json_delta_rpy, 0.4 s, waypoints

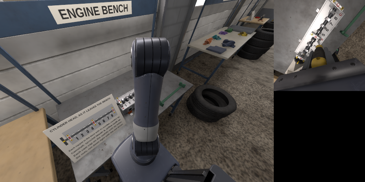R 410 -274 329, 0 0 -100, -62 -79 0, 33. Base. Head -40 48. Camera 1 101 778, 51 -43 -74, -65 -76 0

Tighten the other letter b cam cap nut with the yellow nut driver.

{"arm": {"position": {"x": 1.0, "y": -0.1, "z": -0.5}, "rotation": {"roll": 0.0, "pitch": 0.1, "yaw": -52.2}, "grip": 0.00}, "base": {"forward": 0.0, "left": 0.2, "turn_left": 0.0}, "head": {"pan": 0.2, "tilt": 0.0}}
